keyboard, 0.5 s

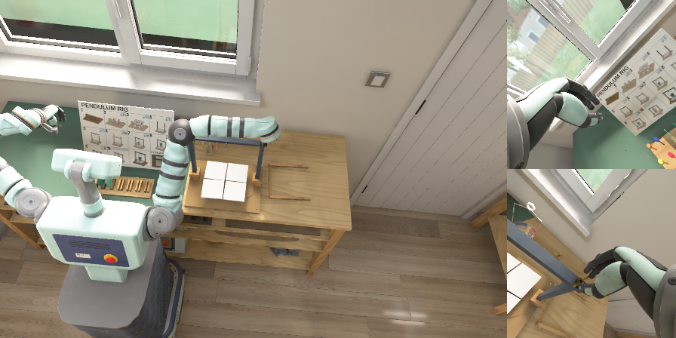R 119 1121 859, 1 100 0, 14 0 99, 18, tips 12 24 104, 20 54 105, 5 55 106. L -630 1065 846, 1 98 17, -7 17 -98, 15, tips 12 -25 104, 20 -53 105, 5 -53 105. Base. Camera 1486, 6 84 54, 100 -7 0

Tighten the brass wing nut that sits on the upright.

R> d2 f13 q45 x1 L> d1
